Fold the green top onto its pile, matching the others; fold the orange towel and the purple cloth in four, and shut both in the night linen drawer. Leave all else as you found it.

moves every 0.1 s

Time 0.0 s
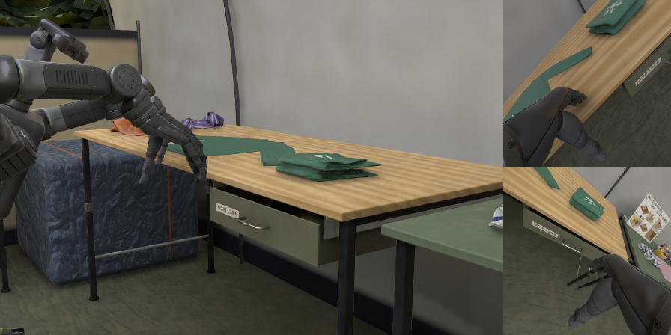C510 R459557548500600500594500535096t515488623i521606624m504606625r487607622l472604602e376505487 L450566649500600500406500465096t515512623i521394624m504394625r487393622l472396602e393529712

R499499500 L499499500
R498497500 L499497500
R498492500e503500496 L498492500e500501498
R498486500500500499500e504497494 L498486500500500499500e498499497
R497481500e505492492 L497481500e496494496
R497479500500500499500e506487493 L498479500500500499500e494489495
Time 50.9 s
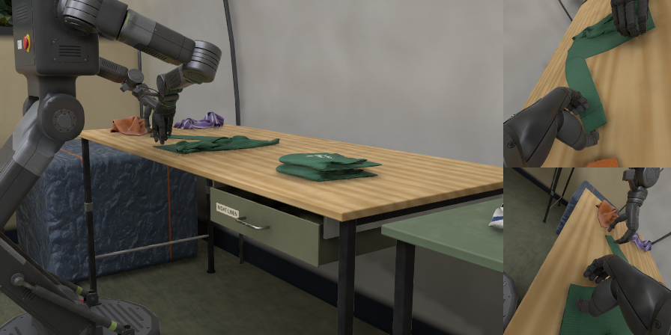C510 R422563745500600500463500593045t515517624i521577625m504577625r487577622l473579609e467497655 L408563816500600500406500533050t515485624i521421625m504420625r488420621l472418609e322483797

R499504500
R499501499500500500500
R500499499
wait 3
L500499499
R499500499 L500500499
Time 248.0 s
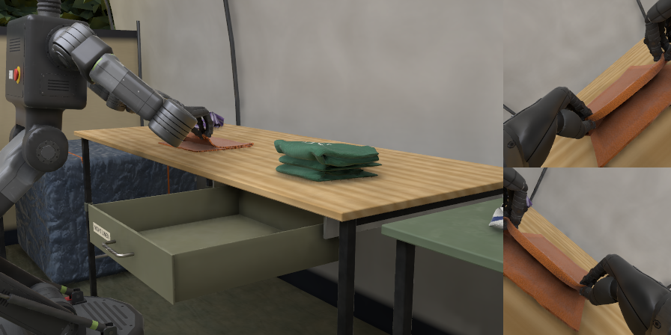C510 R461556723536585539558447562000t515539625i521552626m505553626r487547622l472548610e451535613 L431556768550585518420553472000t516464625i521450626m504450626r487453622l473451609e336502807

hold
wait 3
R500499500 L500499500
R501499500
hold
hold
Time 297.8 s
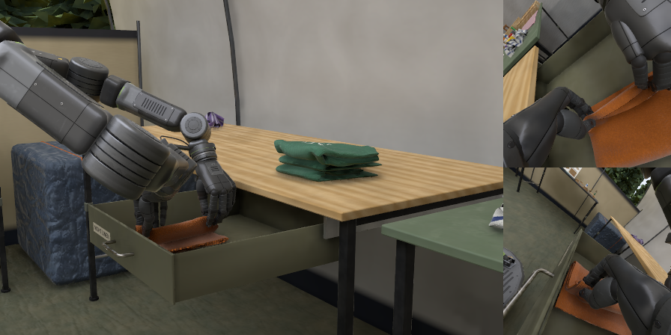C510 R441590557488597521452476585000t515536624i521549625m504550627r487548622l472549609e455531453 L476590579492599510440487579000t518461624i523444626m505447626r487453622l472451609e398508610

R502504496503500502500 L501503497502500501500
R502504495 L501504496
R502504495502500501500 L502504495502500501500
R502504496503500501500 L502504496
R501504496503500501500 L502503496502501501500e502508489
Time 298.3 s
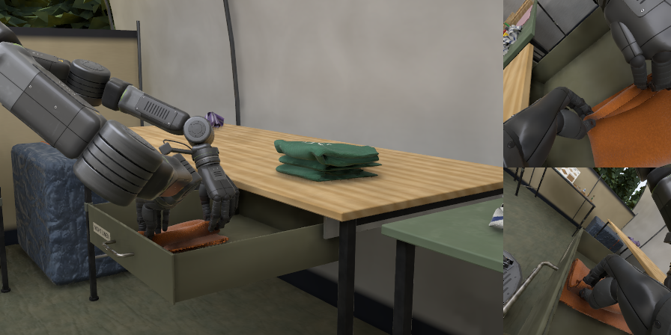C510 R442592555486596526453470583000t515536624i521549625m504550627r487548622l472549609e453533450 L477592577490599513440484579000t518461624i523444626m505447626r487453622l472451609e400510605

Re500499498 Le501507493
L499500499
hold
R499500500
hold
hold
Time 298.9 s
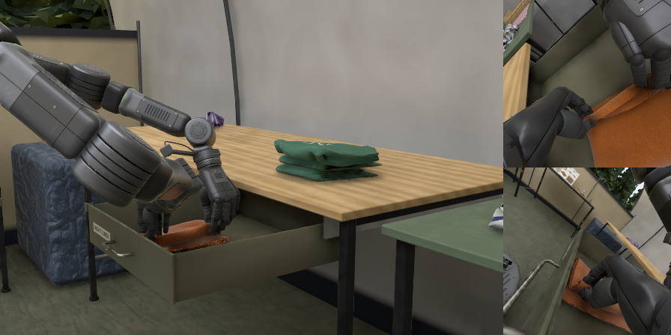C510 R443593554485595527453469583000t515536624i521549625m504550627r487548622l472549609e453533450 L477593577490598514441483579000t518461624i523444626m505447626r487453622l472451609e400512604

hold
Rt506542478i497477488m501486492 Lt503461478i496527487m500513493l500499500
R499499500500501501500t503528488i499489495m500495495r500506500l498506501 L499498501500499500500t501475488i497515493m499505496r499493501l498494501
Rt501504498i500509501m500512500r500513500l499516501 Lt498499498i498497498m498492499r500486500l498484501
Rt500489500i499513499m500516499r500516500l500518500 Lt497513501i499486500m498487500r500483500l500483500
Rt500486501i499518499m501515499r500516500l501512499 Lt497516501i500489499m500486500r501489499
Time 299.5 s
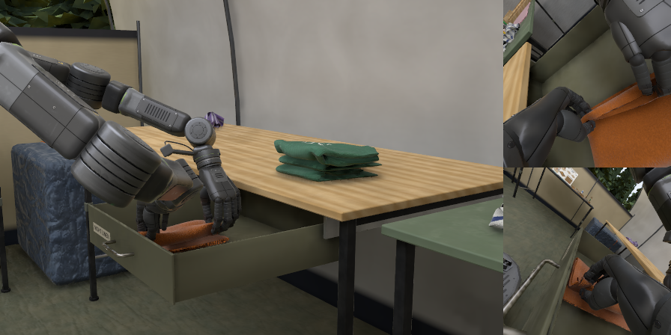C510 R443593554485595527454469583014t515532624i521559625m504563626r487562622l471565610e452533449 L477593577489598514440482578017t516467624i521435626m504437625r487437622l471435610e400511604

Rt500486501i499514499m500510499r501509500l501507499 Lt498516501i500491499m500490500r500491500l501493499
R500498499499500499500t500495500i500507500m500504499l501504500 L499498498t499505500i500498499m500496500r500495500l501496499
R500497498498500499500t500499500i500500501l501503500 L500497497m500500501e499504497
R502497496497500499500t500501500i500498500m500499500 L502497495499500499500t500498500i500502500m500501500e501506495
R503497493497500498500t500505500i500500499r500497500l500497500 L503498493m500501500e501506492
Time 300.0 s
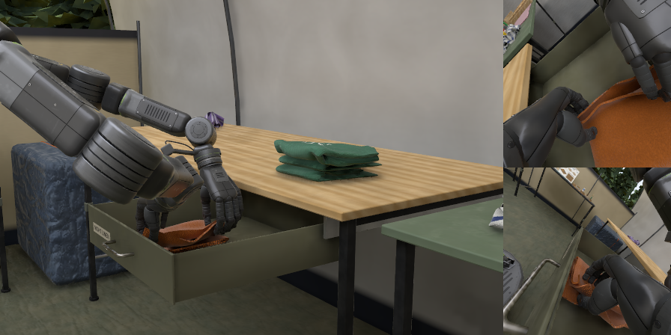C510 R444592553486596525454472584029t515524624i521568625m504569625r488568622l472571609e453532449 L478592575490599513440484578029t515476624i521431625m504431625r487431622l473430609e400512603

R504498492t501510499i500498499m500499500 L504498492e503505489
R505498492498500499500t501511498i500497500m500498500 L504498492e503505488
R505499492497500499500i500497500r500498500l500498500 L504499491499500499500e503505488
R505499492497500498500t500502500m500498500r500498500l500498500 L504498492e503504489
R504499492497500498500t499499501r500498500l500497500 L504498492e503504488
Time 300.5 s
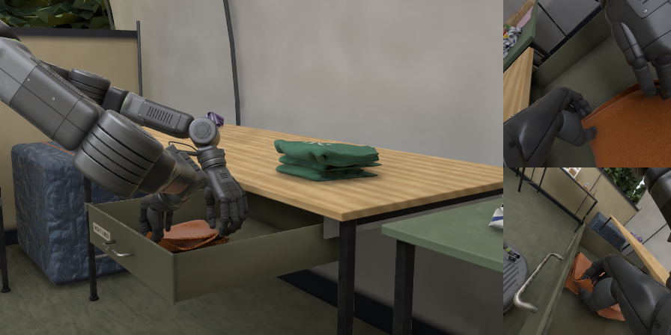C510 R447592548488597520453477585016t516535623i521566625m504567625r488564622l472566610e454529447 L481592571491599512440485579029t515475624i521432625m504431625r487431622l473430609e401515598

R504499492497500498500t499497501i500501500r500498500 L504499491e504504487
R504498493m500499500r500498500l500498500 L504499492499500499500e504503486
R504498492498500499500 L504498492e504501486
R504498492497500499500t500499500 L504498493e504500485
R503499493497500498500t500499500 L503498492
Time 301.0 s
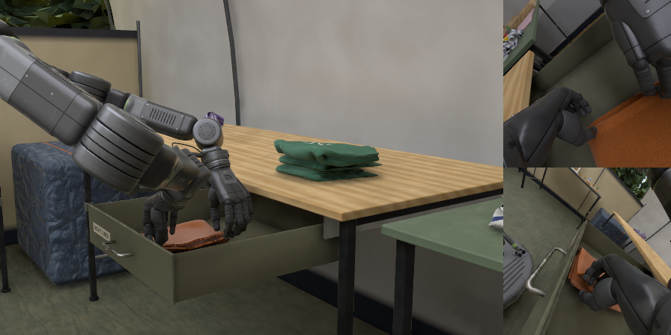C510 R449592544490598516453481586019t515532624i521567625m504565625r488562622l472564610e454527445 L484592567491599511440486579029t515475624i521432625m504431625r487431622l473430609e403516591

R503495495498500498500 L503495494499500499500
R501492496498500499500t500493501i500502501m500503501r500507500l500507500 L502491496
R501490497498500499500 L501489498499500499500
R500490498498500499500m500502500 L500489498499500499500
R501489498498500499500 L500489498498500499500
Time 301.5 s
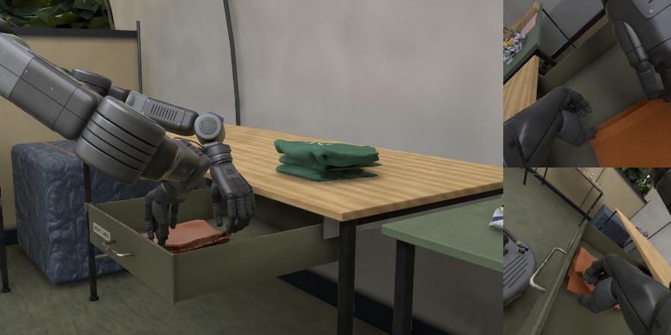C510 R451588542493599513452485587028t515526625i521569626m504568625r488569622l472570610e455524443 L485588565493599509440488579029t515475624i521432625m504431625r487431622l473430609e404514591

R501489498 L500489497
R501489497498500499500 L500489497499500499500
R500490497 L500490497499500499500
R501490497498500499500 L501490498499500498500
R501491498 L501490498499500499500
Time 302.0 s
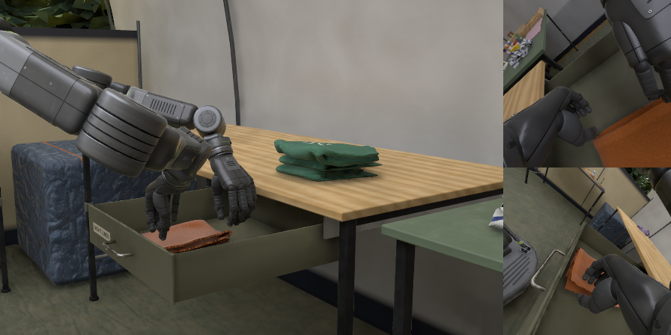C510 R452583540494599510452489587028t515525625i521569626m504568625r488569622l472571610e456521442 L487583563495600507440491579029t515475624i521432625m504431625r487431622l473430609e404513594

R500493499499500499500 L500493499
hold
hold
hold
R499488499499502500500t500495500i500504500m500505500r500505500l501505500 L493486506499498499500t500506500i500494500m500494500r500494500l500493500
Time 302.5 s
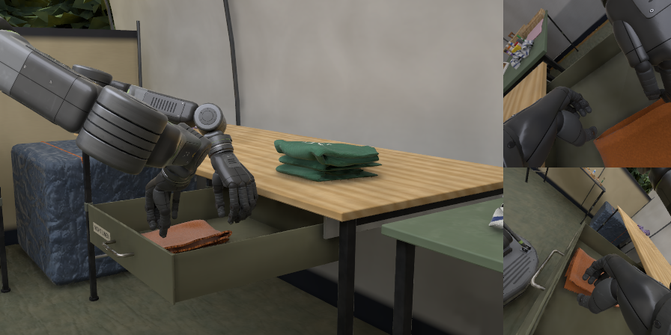C510 R452582540495599509452490587029t515525625i521569626m504568625r488569622l472571610e456520442 L487582563494600507440491579029t515475624i521432625m504431625r487431622l473429609e404512594

R499476497498504499500t500490500i500510500m500510500r500510500l501510500 L488474512498496498500t500511500i500489500m500489500r500489500l500489500
R500469496497505498500t500490500i500510500m500510500r500510500l500510500 L484466517498495498500e485480547
R499469496497505498500 L484467515498494498500l500495500e486478539
R500470496497505499500 L485468515498494498500
R500470495497505499500 L486468515498495499500
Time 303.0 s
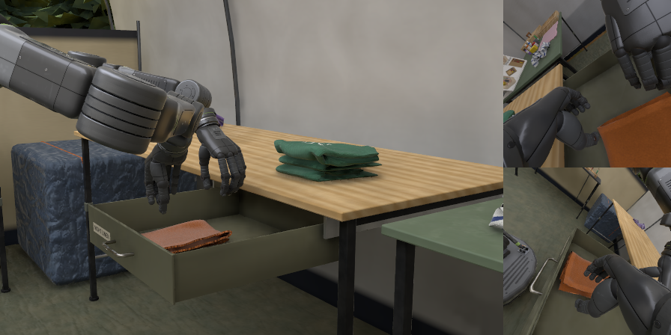C510 R453567538498600505460495592050t515515625i521579626m504579625r488580622l472582610e457513438 L480566570498600503432496573050t515486624i521421625m504420625r487420622l473418609e396503615

R500470495497505499500 L486468515498495499500
R500470496497505499500 L485467515498495498500
R499470496497505499500 L485467515498495498500
R500471496498506499500 L484469515498495499500e482480522
R504475497499508499500 L479475517498492499500
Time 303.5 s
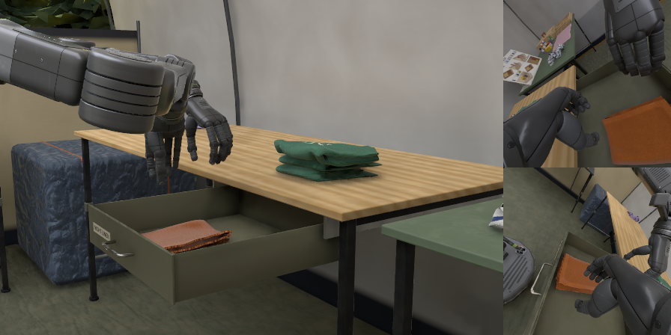C510 R453553535500600501470499595050t515515625i521579626m504579625r488580622l472582610e458507436 L472550578501600500425500566050t515486624i521421625m504420625r487420622l473418609e387494628

R508481498501511500500 L474482518499489499500
R510483499502513500500e498489493 L471486519499487499500
R510483499502513500500 L470486519499487499500
R509483499501512500500 L471485519499487498500
R509484499501512500500 L471485519499488499500e467485519
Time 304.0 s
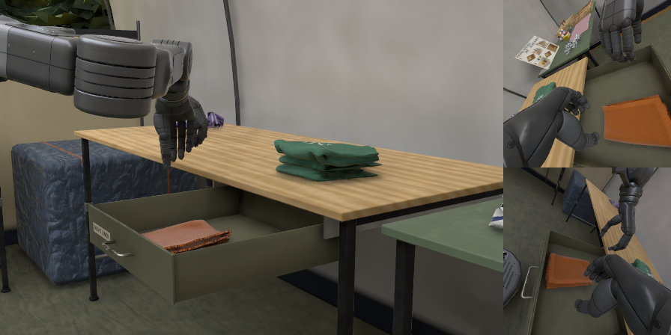C510 R459544535500600503491497600050t515515625i521579626m504579625r488580622l472582610e457502432 L458543587504600499412504548050t515486624i521421625m504420625r487420622l473418609e371486641

R510484499502513499500 L471485519499488499500
R510484499502513499500 L471486518499487499500
R509484499502513500500 L470487518499487499500
R510483499502513500500 L470485519499487499500
R510483498501513500500 L470485519499488499500
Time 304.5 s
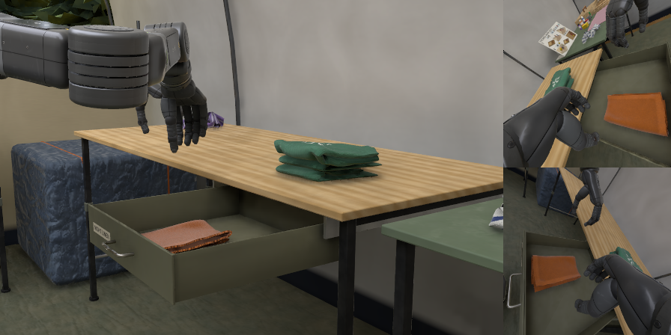C510 R465536534501600506515493599050t515515625i521579626m504579625r488580622l472582610e456499430 L443536597507600498404507526050t515486624i521421625m504420625r487420622l473418609e354481648

R510484498501512500500 L471485519500488498500
R510484499502512500500 L471486519500487498500e465495507
R509484499502512499500 L472487517499488499500e467495505
R505489499501508499500 L482491511499493500500
L493497504
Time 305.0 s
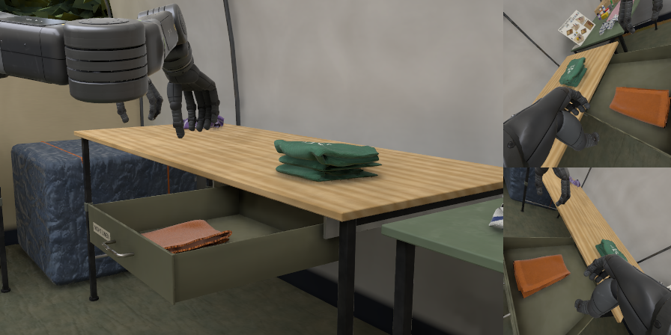C510 R469530533503600508533491594050t515515625i521579626m504579625r488580622l472582610e456497429 L431530605509600499401510509050t515486624i521421625m504420625r487420622l473418609e337479651

hold
hold
hold
R495512502502493500500t500505500i500497500m500497500r500497500l500499500
R492525505503486500500t500506500i500498500m500499500r500495500l500495500
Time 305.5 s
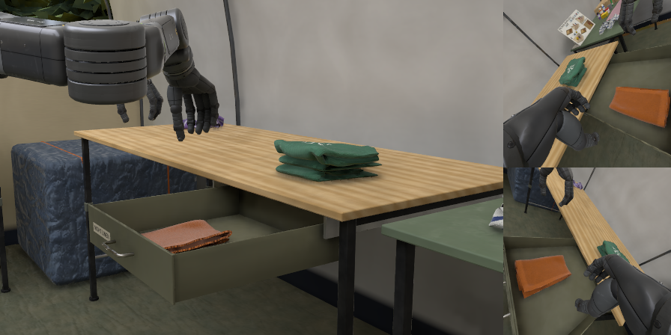C510 R468533534502599510526490596046t515517625i521578626m504578625r488578622l472581610e456498429 L431530605509600499401509509050t515486624i521421625m504420625r487420622l473418609e337479651

R491533505504483501500t501516497i500492499m500496499
R492531506505483500500t500501500i500499500m500499500l500498500
R492532506505483500500t500509498i500494499m500496499l500499500
R492531506505483500500t499494501i500501500m500499500
R492531506505483500500
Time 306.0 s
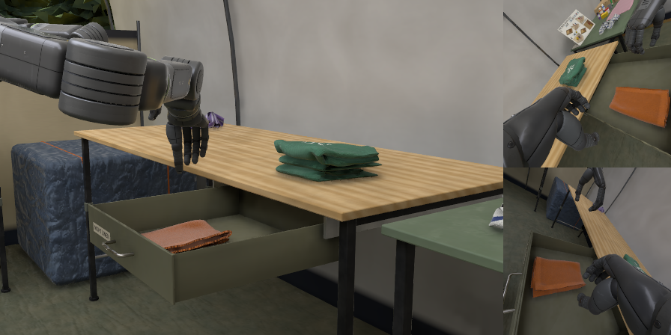C510 R464550538497598518496482598035t515524624i521573625m504574625r488575622l472577610e454504429 L431530605509600499401509509050t515486624i521421625m504420625r487420622l473418609e337479651

R492531505505483500500t500493501m500500501
R491531505505483500500
R491531506505483500500
R492531506504483500500e503518514
R492531506504484500500
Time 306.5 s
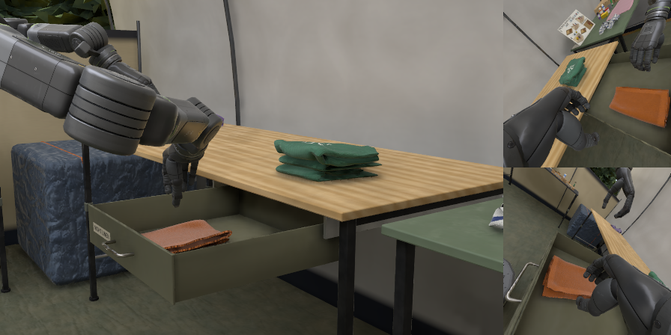C510 R460565541491597524470475592040t515520624i521575625m504574625r488575622l472577610e455513434 L431530605509600499401509509050t515486624i521421625m504420625r487420622l473418609e337479651

R494526505504488500500
R495522504503493500500
R497520504502496500500
R497519504501496500500
R497519503501496500500
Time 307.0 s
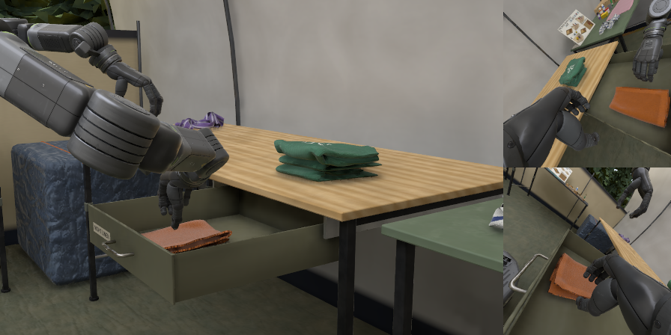C510 R458578543486595527457470585040t515519624i521575625m504574625r488575622l472577610e455521440 L431530605509600499401509509050t515486624i521421625m504420625r487420622l473418609e337479651

R497519503502496501500
R497519503502497501500
R497519504502497501500
R497520504502496501500
R497518503501496500500
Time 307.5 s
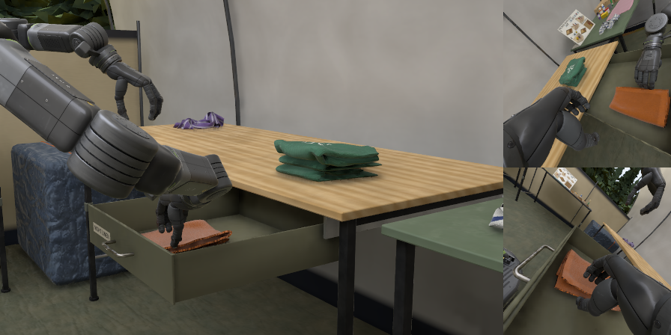C510 R456589545482594529452466581040t515519624i521575625m504574625r488575622l472577610e453529444 L431530605509600499401509509050t515486624i521421625m504420625r487420622l473418609e337479651

R498511502
hold
R499499500500500500500
R499499499
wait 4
R500498500
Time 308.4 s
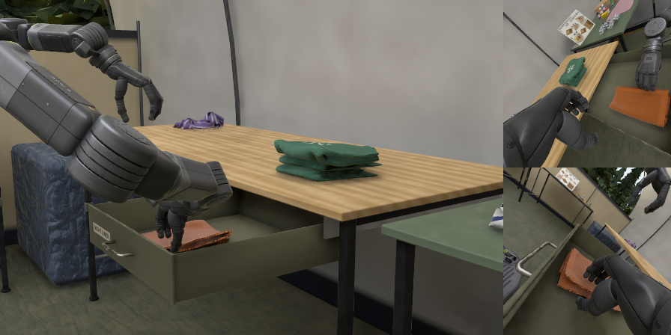C510 R456591546482594529451466581040t515519624i521575625m504574625r488575622l472577610e452531446 L431530605509600499401509509050t515486624i521421625m504420625r487420622l473418609e337479651

hold
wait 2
R500500499
R500502500
R499503500e501499501
R499503500
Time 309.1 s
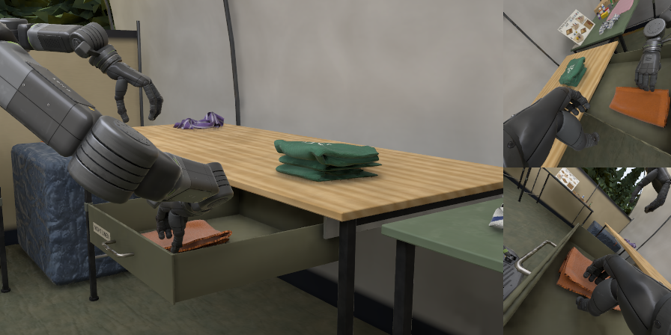C510 R456592546482594529451466581040t515519624i521575625m504574625r488575622l472577610e453531447 L431530605509600499401509509050t515486624i521421625m504420625r487420622l473418609e337479651

R500503500
R499504500501500500500
R499504500
R499503500
R499503501
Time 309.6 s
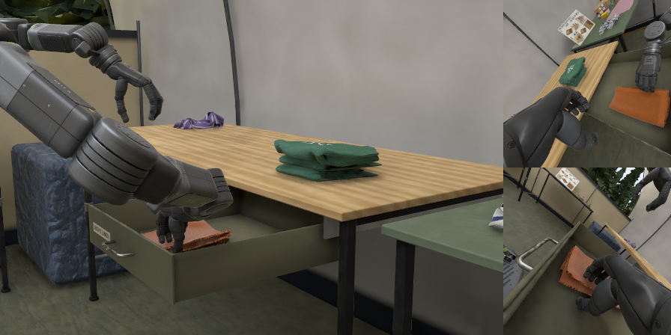C510 R456594546482594529451465580040t515519624i521575625m504574625r488575622l472577610e452532447 L431530605509600499401509509050t515486624i521421625m504420625r487420622l473418609e337479651

R499503500
R499504500
R499503500
R499503501
R500503500
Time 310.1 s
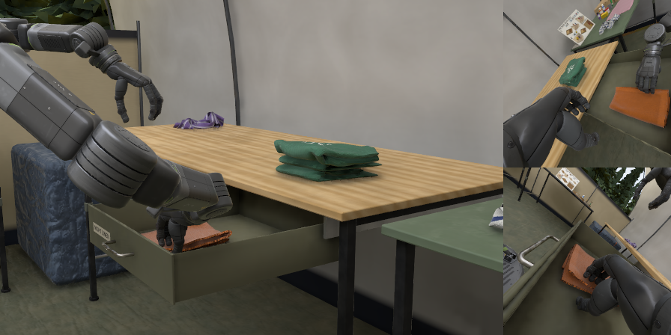C510 R456596546482594529451465580040t515520624i521575625m504574625r488575622l472577610e452533448 L431530605509600499401509509050t515486624i521421625m504420625r487420622l473418609e337479651

R499499499
hold
hold
hold
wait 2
R499499501t500502500i500498500m500497500r500496500l500498500
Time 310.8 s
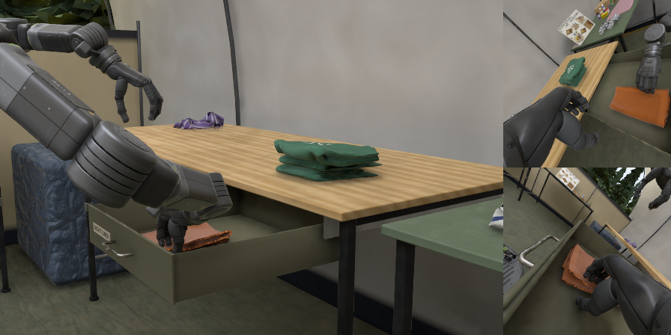C510 R456596546482594529451466580040t515520624i521575625m504574625r488575622l472577610e452533448 L431530605509600499401509509050t515486624i521421625m504420625r487420622l473418609e337479651

R499498502t500505500i500496500m500495500r500494500l500496500
R498498503i500496500m500495500r500494500
R498498503t500504500i500496500m500495500r500494500l500496500
R497498502t500504500i500496500m500495500r500494500l500495500
R498498502i500496500m500494500r500494500l501495500
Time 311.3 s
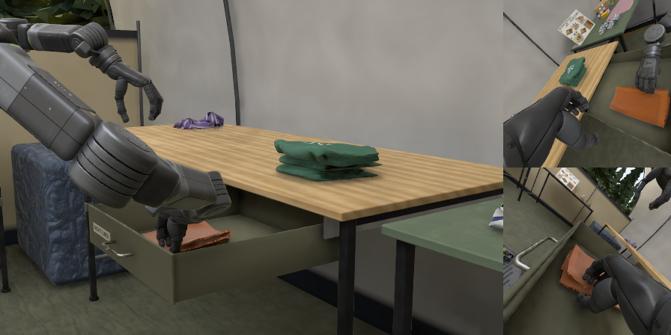C510 R455596548482594530451465580026t516526624i521568625m504566626r488565622l472570610e452533449 L431530605509600499401509509050t515486624i521421625m504420625r487420622l473418609e337479651

R498498502t499504500i500496500m500494500r500494500l501494500
R498498503t499504500i500496500m500494500r500494500l500494500
R497498503t500504500i500496500m500494499r500494499l500494500
R497498502t500504500i500496500m500494499r500494499l500494500
R498498502t500504500i500496500m500495500r500495500l500494500
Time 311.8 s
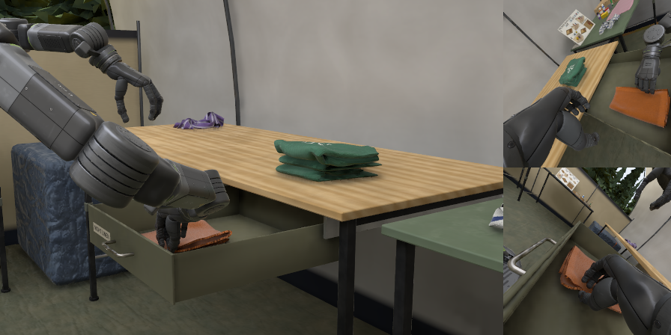C510 R454595549482594529451466580013t515532624i521562625m504557625r488555621l472560610e452533449 L431530605509600499401509509050t515486624i521421625m504420625r487420622l473418609e337479651

R498498502t500504500i500495500m500496500r500496500l500494500
R498499503t500505500i500495500m500495500r500495500l500494499
R497499503t500505500i500495500m500495500r500495500l500494499
Rt500505500i500495500m500495500r500495500l500494500
Rt500506500i500495500m500495500
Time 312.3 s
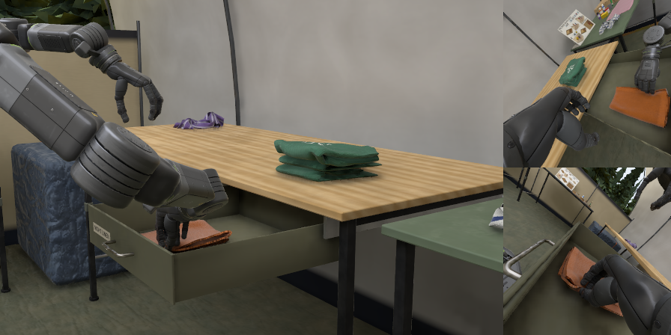C510 R454595550482594529451465580000t515538625i521555626m504550626r488548622l472551609e452534450 L431530605509600499401509509050t515486624i521421625m504420625r487420622l473418609e337479651

Rt500506500i500494500m500496500
Rt500507500i500494499
Rt500507499i500493498
Rt501510496i499494498m500497498
Rt503526487i498486494m501492495
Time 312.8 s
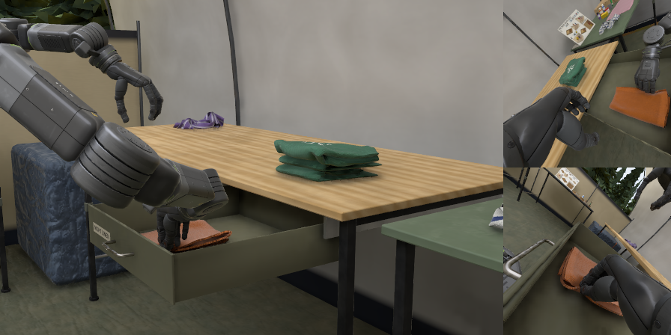C510 R454595550482594529451465580000t514543625i521550626m504547626r488547622l472549609e452534450 L431530605509600499401509509050t515486624i521421625m504420625r487420622l473418609e337479651

Rt506539477i497478489m501488493
Rt508541474i498475487m501487493
hold
Rt507538475
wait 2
R498496501
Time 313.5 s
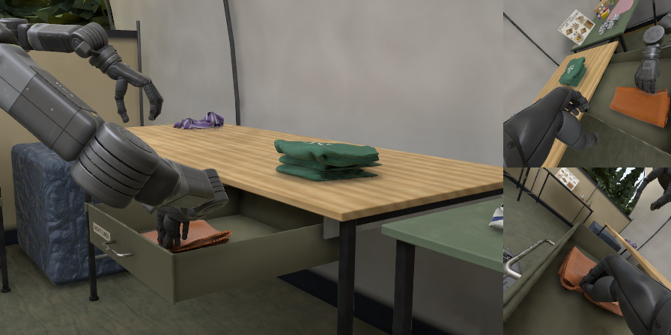C510 R454595550482594529451465580000t514547623i522551626m505547626r488547622l472549609e452534450 L431530605509600499401509509050t515486624i521421625m504420625r487420622l473418609e337479651

R497493503
R497491504
R497491504
R497491503500501499500
R497491504
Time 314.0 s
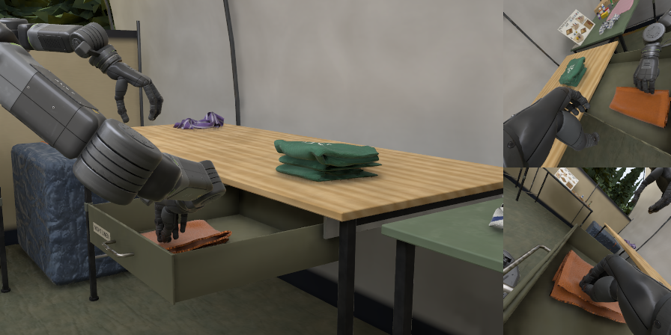C510 R452591552483594530452466581000t514547623i522551626m505547626r488547622l472549609e453532450 L431530605509600499401509509050t515486624i521421625m504420625r487420622l473418609e337479651

R496492504500500500500
R495493505
R494493505t501496502i499499500m499504500r500504500l500504500
R495492505500499500500
R496492505t500496501i500499500
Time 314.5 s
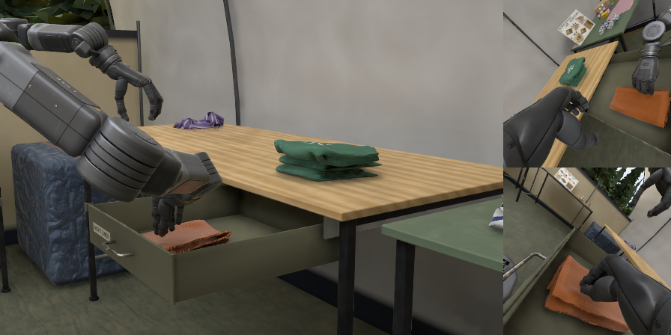C510 R450588555482594529451466580000t514543625i521552626m504550626r488550622l472553609e454532451 L431530605509600499401509509050t515486624i521421625m504420625r487420622l473418609e337479651

R495492505t500499499
R495493505t500504498i500498499m500499500
R495492505i499497499m500499499
R495492505500499500500t501503499
R495493504t501503499
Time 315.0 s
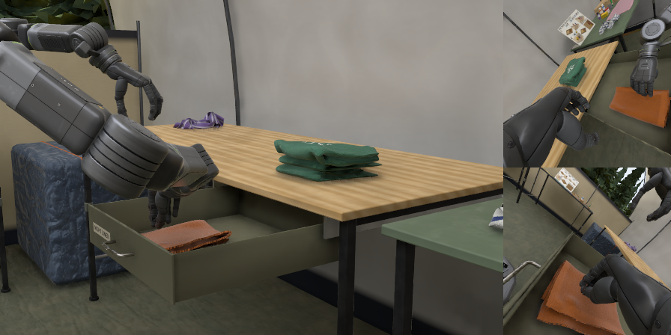C510 R448585557482594529451466580000t514543624i522552626m504550625r488551622l472553609e455531453 L431530605509600499401509509050t515486624i521421625m504420625r487420622l473418609e337479651

R497495502
Rm500499500
hold
Ri500498499
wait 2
R499499500
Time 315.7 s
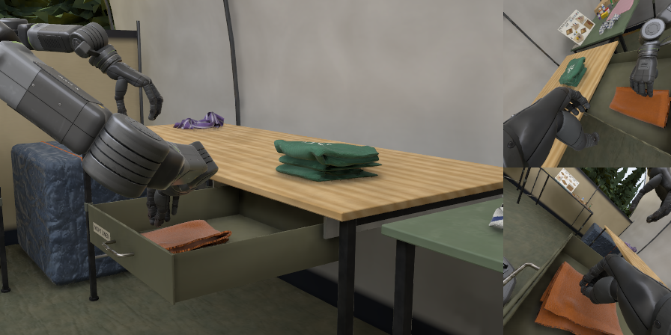C510 R448584558482594529450466580000t514543624i522552626m504550625r488551622l472553609e455531453 L431530605509600499401509509050t515486624i521421625m504420625r487420622l473418609e337479651

R499499500
Ri500497499
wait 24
R501499498t500499499i500502500m500503500r499504501l499503501
R502500496t500484501i500516502m500513501r499514502l498515502
R502501495t500469501i501528501m500530501r499530501l499526501
R502501495t500468500i499525500m500525500r501524499l501525500
R503500495500501499500i499519498l501516499e502496497
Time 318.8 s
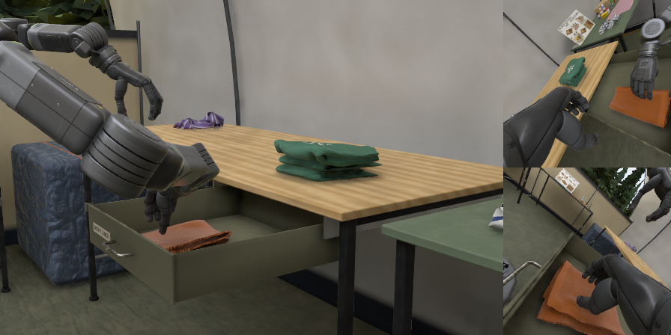C510 R449584557482594529450466580045t514517625i523576627m504576626r487577623l471578611e455531452 L431530605509600499401509509050t515486624i521421625m504420625r487420622l473418609e337479651

R503500495t501492500i498509499m500510499r500509499l502510498
R502500496t501498500i499504499
R501501495r500504500
R502501495
R503500495
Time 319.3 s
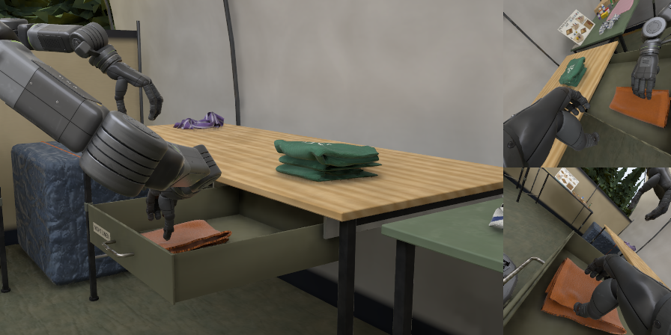C510 R450585554483594529451466580062t515509624i521585625m504586625r488585622l472588609e455530450 L431530605509600499401509509050t515486624i521421625m504420625r487420622l473418609e337479651

R503500496
R503500495499501500500
R502500495
R502500495
R502500496
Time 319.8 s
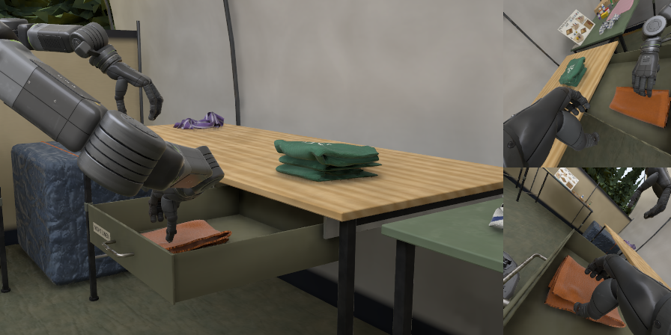C510 R452586552483594528452467581062t515509624i521585625m504586625r488585622l472588609e455529449 L431530605509600499401509509050t515486624i521421625m504420625r487420622l473418609e337479651

R502501496
R502502496
R501503495
R501503496
R501504496
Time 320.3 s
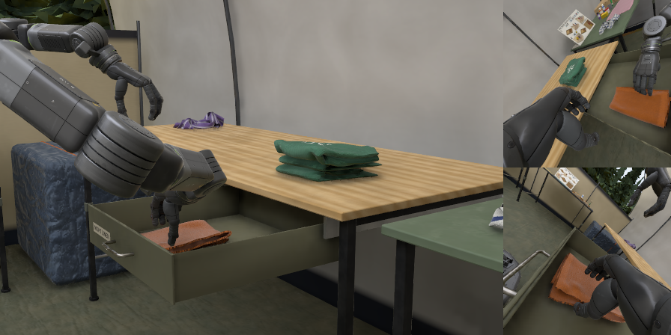C510 R453587550483594528452467581062t515509624i521585625m504586625r488585622l472588609e454529448 L431530605509600499401509509050t515486624i521421625m504420625r487420622l473418609e337479651

R502504497500500499500
R502503496
R502503496
R501504496
R500504498
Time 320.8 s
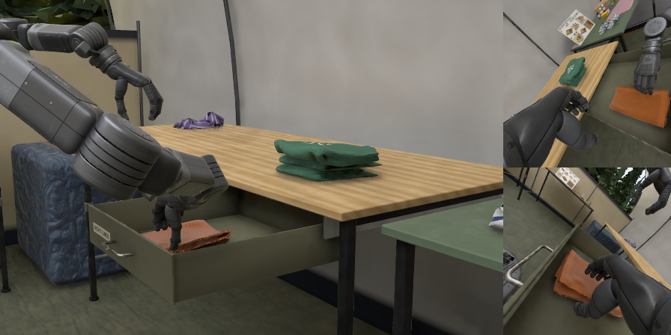C510 R455590548484595528451467581062t515509624i521585625m504586625r488585622l472588609e453530447 L431530605509600499401509509050t515486624i521421625m504420625r487420622l473418609e337479651

R500504499
R499504500
R499505500
R499504500
R500504500
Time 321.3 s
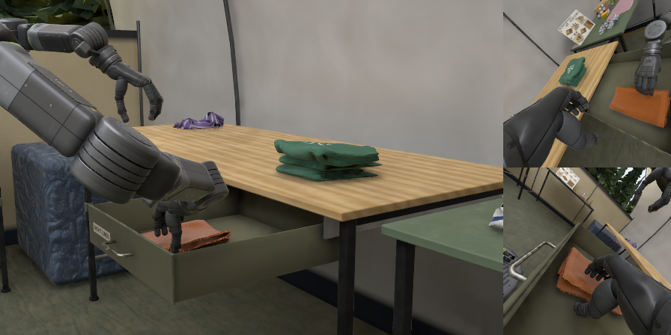C510 R455593548484595528451467581062t515509624i521585625m504586625r488585622l472588609e453532448 L431530605509600499401509509050t515486624i521421625m504420625r487420622l473418609e337479651

hold
hold
hold
R499500500
R499502500
R498503500
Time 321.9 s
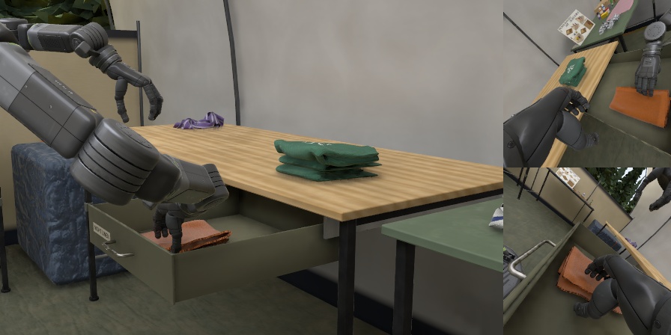C510 R455594549484595528451467581062t515509624i521585625m504586625r488585622l472588609e453532448 L431530605509600499401509509050t515486624i521421625m504420625r487420622l473418609e337479651

R499503499
R499503499
R499503500
R499503500
R499503500
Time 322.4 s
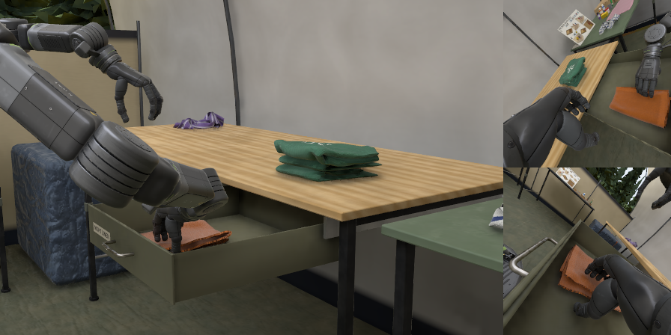C510 R454596549484595528451467581062t515509624i521585625m504586625r488585622l472588609e452533449 L431530605509600499401509509050t515486624i521421625m504420625r487420622l473418609e337479651

R499499500
hold
hold
hold
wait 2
R499499500t500505500i500496500m500496500r500496500l500497500
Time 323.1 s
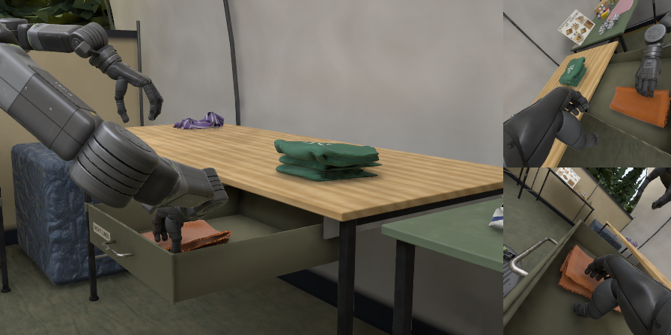C510 R454596549484595528451467581062t515509624i521585625m504586625r488585622l472588609e452533449 L431530605509600499401509509050t515486624i521421625m504420625r487420622l473418609e337479651

R498499501t500506500i500495500m500495500r500495500l500496500
R498499502i500495500m500495500r500495500l500496500
R498498502t500504500i500495500m500495500r500495500l500496500
R498498502t500504500i500495500m500495500r500495500l500496500
R497498502t500504500i500495500m500495500r500495500l500496500
